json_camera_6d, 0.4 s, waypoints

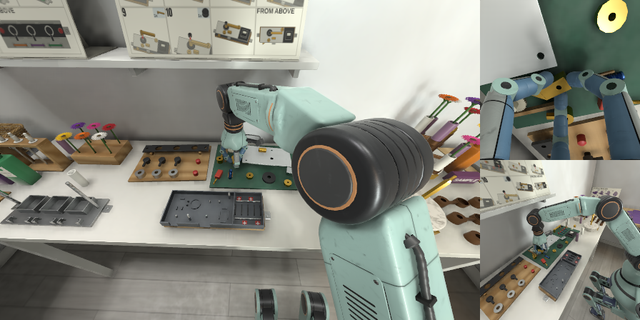R -19 3 620, 0 70 71, -76 46 -45, 19, tips 0 -18 146, 15 9 145, -15 10 146. Base. Head 3 45. Camera 468, 0 -70 -71
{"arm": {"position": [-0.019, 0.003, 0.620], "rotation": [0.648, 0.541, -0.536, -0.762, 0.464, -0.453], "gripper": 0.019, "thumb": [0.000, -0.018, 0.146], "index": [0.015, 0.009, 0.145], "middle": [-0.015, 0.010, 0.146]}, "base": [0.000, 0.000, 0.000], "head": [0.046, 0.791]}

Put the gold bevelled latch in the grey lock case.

{"arm": {"position": [-0.019, 0.001, 0.617], "rotation": [0.648, 0.541, -0.536, -0.762, 0.464, -0.453], "gripper": 0.004, "thumb": [0.000, -0.009, 0.142], "index": [0.007, 0.004, 0.141], "middle": [-0.007, 0.002, 0.141]}, "base": [0.000, 0.000, 0.000], "head": [0.046, 0.791]}
